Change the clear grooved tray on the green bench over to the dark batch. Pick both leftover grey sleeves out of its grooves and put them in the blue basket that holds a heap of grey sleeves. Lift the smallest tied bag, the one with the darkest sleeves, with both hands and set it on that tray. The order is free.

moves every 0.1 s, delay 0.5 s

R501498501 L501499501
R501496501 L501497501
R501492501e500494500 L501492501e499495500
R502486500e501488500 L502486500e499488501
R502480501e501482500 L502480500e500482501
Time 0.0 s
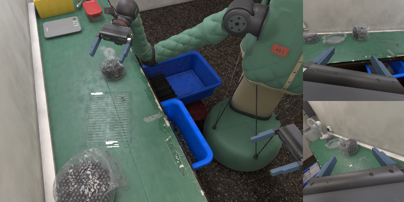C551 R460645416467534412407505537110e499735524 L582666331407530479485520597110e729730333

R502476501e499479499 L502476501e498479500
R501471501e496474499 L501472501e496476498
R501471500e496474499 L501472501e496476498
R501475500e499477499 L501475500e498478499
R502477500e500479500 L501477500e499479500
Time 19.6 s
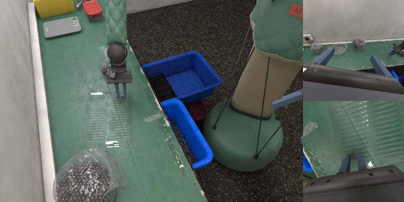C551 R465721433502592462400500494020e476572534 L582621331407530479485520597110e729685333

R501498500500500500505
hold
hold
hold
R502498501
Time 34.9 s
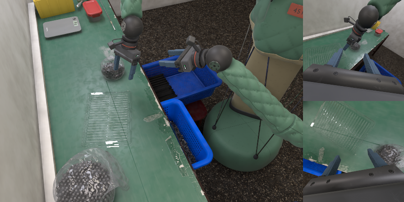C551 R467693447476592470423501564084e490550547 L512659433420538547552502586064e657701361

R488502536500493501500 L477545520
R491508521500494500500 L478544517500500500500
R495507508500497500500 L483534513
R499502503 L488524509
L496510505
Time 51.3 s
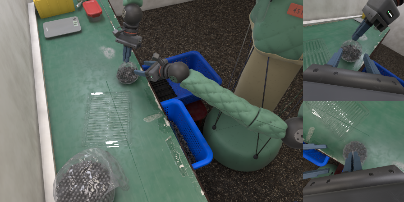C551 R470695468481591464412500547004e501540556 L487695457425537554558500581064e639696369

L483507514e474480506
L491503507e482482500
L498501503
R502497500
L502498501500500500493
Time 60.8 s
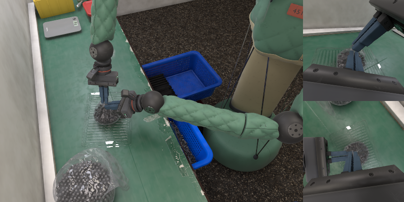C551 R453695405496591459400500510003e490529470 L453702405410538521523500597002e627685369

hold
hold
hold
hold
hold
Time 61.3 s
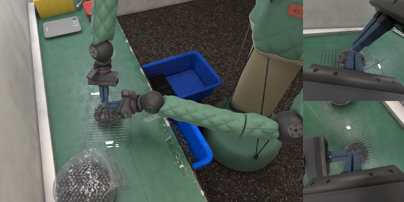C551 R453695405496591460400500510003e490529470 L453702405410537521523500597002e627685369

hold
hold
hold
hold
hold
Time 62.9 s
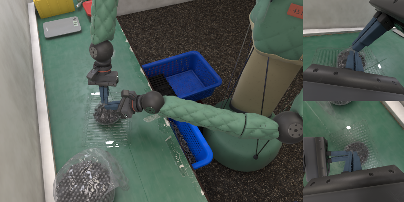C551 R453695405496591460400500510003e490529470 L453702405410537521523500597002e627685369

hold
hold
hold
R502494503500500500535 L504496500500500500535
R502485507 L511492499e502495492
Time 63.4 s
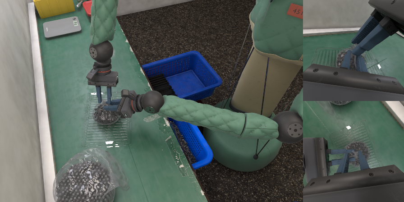C551 R453695405496591460400500510035e490529469 L453702406410538521523500597028e627685370

R502474511 L519485497e509498487
R503461516e520475497 L528477494
R504452521e524470505 L535473493
R503449523e527468505 L539470493
R503455520500500500500e524474503 L538471494
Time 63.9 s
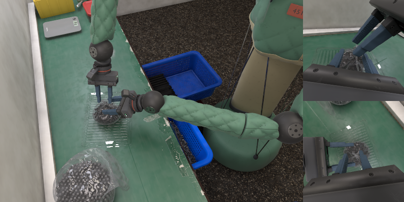C551 R453693406496591460400500510047e492527470 L454701405410538521523500597070e628685368

R502466515e515484505 L535472492
R501479510e506493506 L531476493
R500490505 L524482495
L516488497
hold
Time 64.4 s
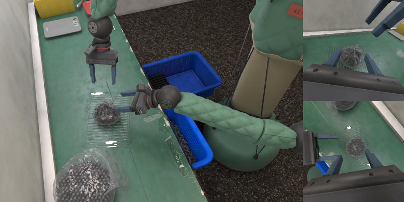C551 R454671416496591459400500510070e506509477 L472687401410537521523500597070e642688358

L503497500
hold
hold
hold
hold
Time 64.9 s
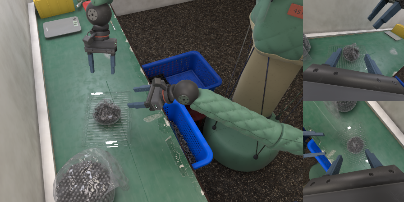C551 R454666418496591459400500510070e509506480 L482680399410538521523500597070e649688352

hold
hold
hold
hold
hold
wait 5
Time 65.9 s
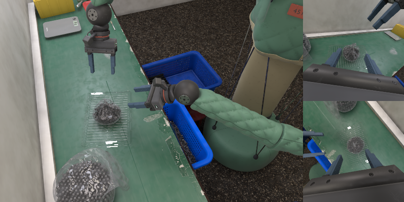C551 R454666418496591459400500510070e509506480 L482679399410538521523500597070e649688352

hold
hold
hold
hold
hold
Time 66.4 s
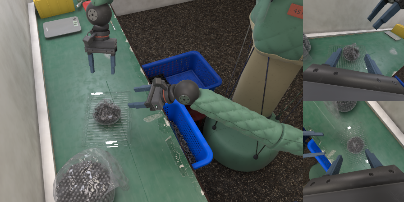C551 R454666418496591459400500510070e509506480 L482679399410538521523500597070e649688352

hold
hold
hold
hold
hold
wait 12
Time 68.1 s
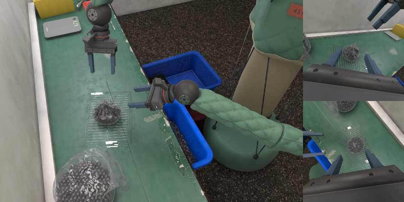C551 R454666418496591459400500510070e509506480 L482679399410538521523500597070e649688352

hold
hold
hold
hold
hold
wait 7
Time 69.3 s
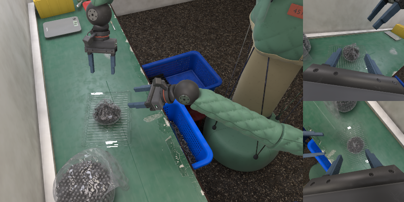C551 R454666418496591459400500510070e509506480 L482679399410538521523500597070e649688352

done
